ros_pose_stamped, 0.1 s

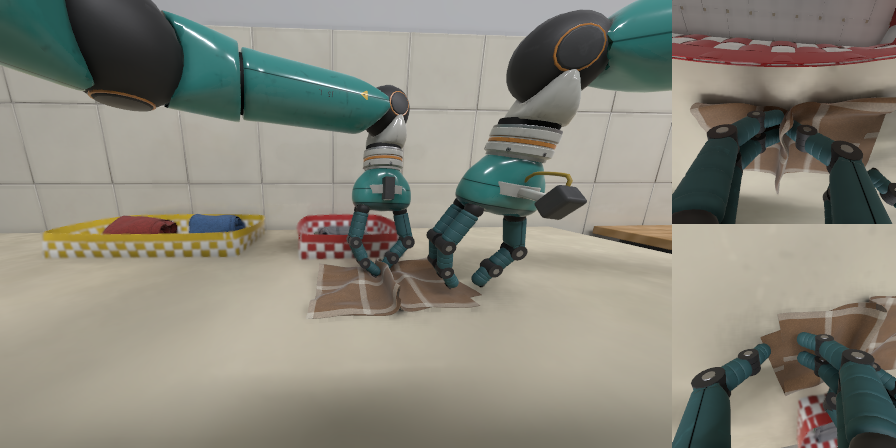R 451 -187 810, 16 15 -98, -2 99 15, 28, tips 0 -23 146, 12 22 147, -12 22 147. L 513 -88 796, -16 4 -99, 2 -100 -4, 0, tips 0 8 143, 12 -8 144, -12 -8 145. Base. Head -3 12. Camera 185 -5 934, 98 -5 -21, -5 -100 0
right_pose: {position: {x: 0.4505, y: -0.1868, z: 0.8098}, orientation: {x: -0.003, y: 0.994, z: 0.075, w: 0.081}}
right_gripper: {position: 0.0279}
right_thumb: {thumb_x: 0.0000, thumb_y: -0.0230, thumb_z: 0.1455}
right_index: {index_x: 0.0115, index_y: 0.0219, index_z: 0.1471}
right_middle: {middle_x: -0.0115, middle_y: 0.0220, middle_z: 0.1466}
left_pose: {position: {x: 0.5131, y: -0.0881, z: 0.7965}, orientation: {x: -0.997, y: -0.013, z: 0.078, w: 0.020}}
left_gripper: {position: 0.0000}
left_thumb: {thumb_x: 0.0000, thumb_y: 0.0083, thumb_z: 0.1429}
left_index: {index_x: 0.0115, index_y: -0.0081, index_z: 0.1443}
left_middle: {middle_x: -0.0115, middle_y: -0.0079, middle_z: 0.1449}
base: {forward: 0.0000, left: 0.0000, turn_left: 0.000}
head: {pan: -0.051, tilt: 0.210}

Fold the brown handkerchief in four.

right_pose: {position: {x: 0.4527, y: -0.1839, z: 0.8058}, orientation: {x: -0.003, y: 0.994, z: 0.075, w: 0.081}}
right_gripper: {position: 0.0282}
right_thumb: {thumb_x: 0.0000, thumb_y: -0.0231, thumb_z: 0.1455}
right_index: {index_x: 0.0115, index_y: 0.0218, index_z: 0.1469}
right_middle: {middle_x: -0.0115, middle_y: 0.0221, middle_z: 0.1468}
left_pose: {position: {x: 0.5132, y: -0.0882, z: 0.7955}, orientation: {x: -0.997, y: -0.013, z: 0.078, w: 0.020}}
left_thumb: {thumb_x: 0.0000, thumb_y: 0.0014, thumb_z: 0.1397}
left_index: {index_x: 0.0115, index_y: -0.0025, index_z: 0.1423}
left_middle: {middle_x: -0.0115, middle_y: -0.0022, middle_z: 0.1427}
base: {forward: 0.0001, left: 0.0001, turn_left: 0.000}
